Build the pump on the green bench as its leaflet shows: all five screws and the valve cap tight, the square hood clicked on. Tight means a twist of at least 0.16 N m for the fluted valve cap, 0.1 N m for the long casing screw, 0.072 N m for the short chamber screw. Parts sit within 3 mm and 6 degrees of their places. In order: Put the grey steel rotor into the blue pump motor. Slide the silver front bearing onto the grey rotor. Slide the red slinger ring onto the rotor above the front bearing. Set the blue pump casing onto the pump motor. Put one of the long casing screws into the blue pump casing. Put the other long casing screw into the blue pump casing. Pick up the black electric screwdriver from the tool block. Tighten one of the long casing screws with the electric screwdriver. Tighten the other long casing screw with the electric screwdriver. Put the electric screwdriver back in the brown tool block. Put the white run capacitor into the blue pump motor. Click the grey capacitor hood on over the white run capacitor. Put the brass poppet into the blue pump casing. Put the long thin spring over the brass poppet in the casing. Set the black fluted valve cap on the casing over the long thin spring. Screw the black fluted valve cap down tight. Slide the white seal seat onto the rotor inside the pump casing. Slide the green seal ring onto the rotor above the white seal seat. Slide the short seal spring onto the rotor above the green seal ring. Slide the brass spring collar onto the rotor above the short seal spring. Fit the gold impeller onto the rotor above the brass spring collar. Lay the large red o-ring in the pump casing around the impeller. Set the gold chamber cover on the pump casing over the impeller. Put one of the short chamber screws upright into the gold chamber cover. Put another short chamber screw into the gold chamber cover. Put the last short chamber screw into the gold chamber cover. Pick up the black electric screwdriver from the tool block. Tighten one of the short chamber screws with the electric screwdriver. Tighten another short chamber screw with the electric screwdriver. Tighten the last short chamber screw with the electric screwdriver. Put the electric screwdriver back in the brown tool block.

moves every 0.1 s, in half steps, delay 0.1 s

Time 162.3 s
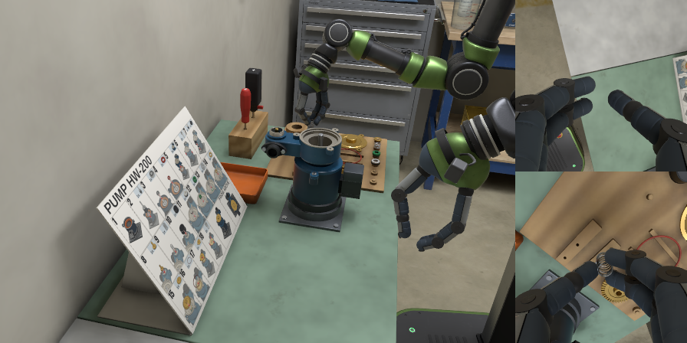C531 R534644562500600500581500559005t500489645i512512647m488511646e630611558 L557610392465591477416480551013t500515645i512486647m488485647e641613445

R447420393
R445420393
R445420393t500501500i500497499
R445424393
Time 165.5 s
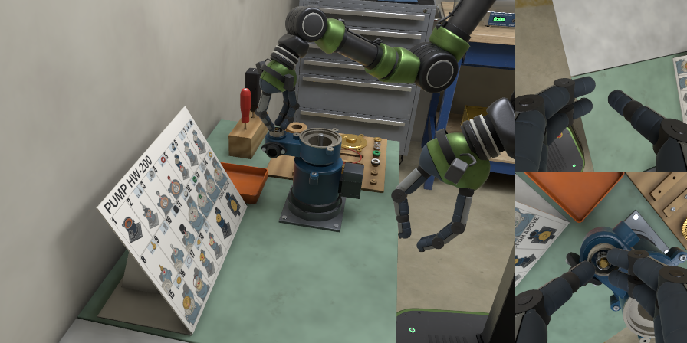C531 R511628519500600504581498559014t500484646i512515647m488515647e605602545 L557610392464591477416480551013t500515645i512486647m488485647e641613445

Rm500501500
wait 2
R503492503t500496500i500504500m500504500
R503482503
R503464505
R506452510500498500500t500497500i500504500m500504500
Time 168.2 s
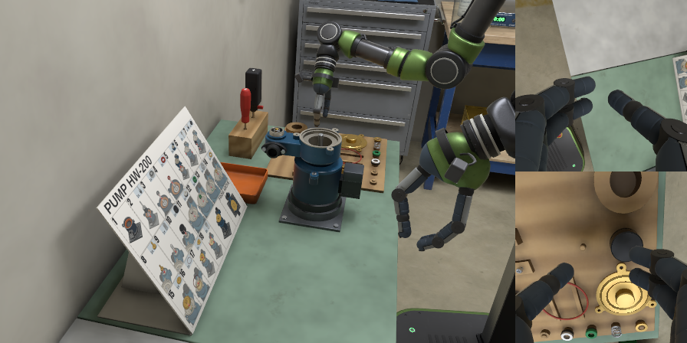C531 R549663603500600500527501596052t500465646i512534647m488534647e625609571 L557610392464591477416480551013t500515645i512486647m488485647e641613445

R517516531
R509506515502496501500
hold
hold
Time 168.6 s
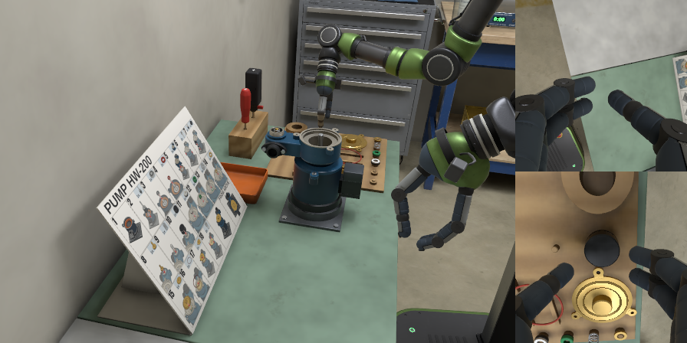C531 R551666607500600500524500597052t500465646i512534647m488534647e625608573 L557610392464591477416480551013t500515645i512486647m488485647e641613445

hold
R501514498
R501532498
R502552499
R502562499t500504500i500496500m500496500
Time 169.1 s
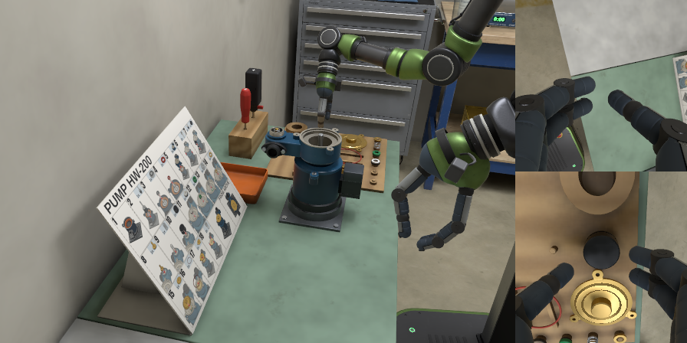C531 R551669607500600500524500597052t500465646i512534647m488534647e625608573 L557610392464591477416480551013t500515645i512486647m488485647e641613445

R502554501t500505500i500495500m500495500
R502536501t500505500i500495500m500495500
R502518501t500505500i500495500m500495500
Rt500506500i500495500m500495500
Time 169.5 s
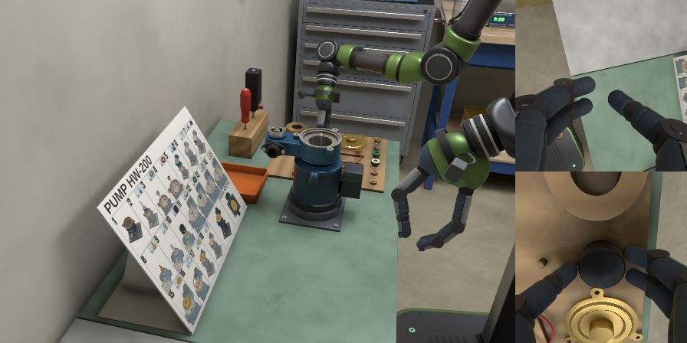C531 R551678607500600500524500597043t500470646i512530647m488529647e624608573 L557610392464591477416480551013t500515645i512486647m488485647e641613445

Rt500502500i500495500m500495500
Rt500504499i500497499m500497499
Rt500510497i500493498m500493498
Rt500517495i500489497m500489497
Rt500517495i500488497m500488497
Rt500517495i500487497m500487497
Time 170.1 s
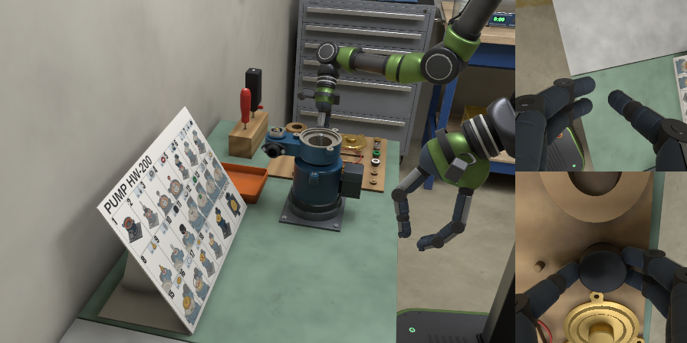C531 R551678607500600500524500597037t500473645i512527647m488527647e624608573 L557610392464591477416480551013t500515645i512486647m488485647e641613445

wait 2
R502492499
R502482499
R501460498
R500442494
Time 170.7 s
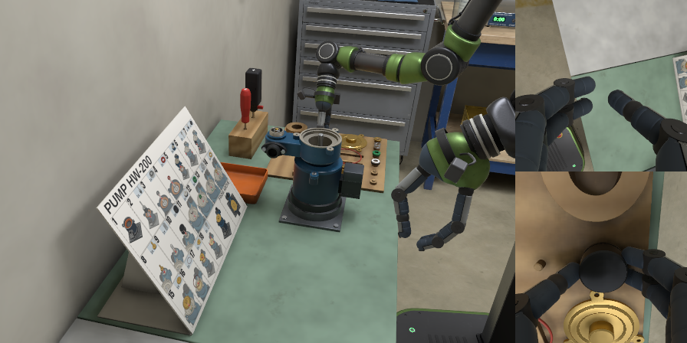C531 R551676607500600500524500597037t500473645i512527647m488527647e625608573 L557610392464591477416480551013t500515645i512486647m488485647e641613445

R491428477500502500500
R482424456500504500500
R471426430
R461428411500504500500
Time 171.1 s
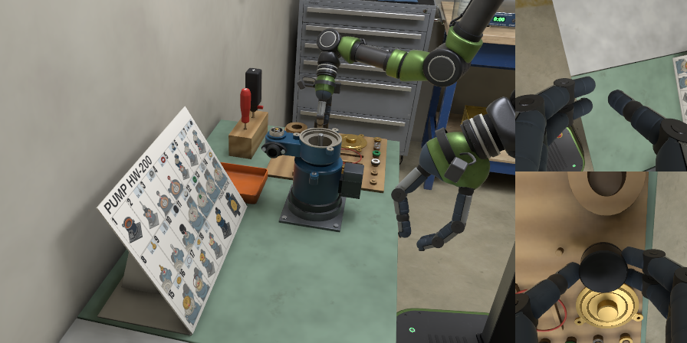C531 R548663601500600501525500597037t500473645i512527647m488527647e626609570 L557610392464591477416480551013t500515645i512486647m488485647e641613445

R456432398498500499500
R454434391498498499500
R453434388498494499500
R453434388500492500500
